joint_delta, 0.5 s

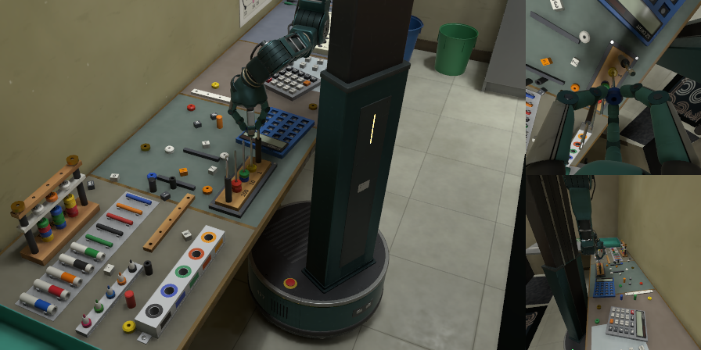R joints -121 7 97 -41 -104 -101, -27 318 170, 3 -5 -100, -86 -51 0, 22, tips 0 -18 152, 18 10 152, -16 9 152. Torso joints 829. Base. Camera -1043 999 1008, 63 -45 -63, -58 -82 0

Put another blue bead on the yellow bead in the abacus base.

R501505329514627606485t500512494i484490491m515490491
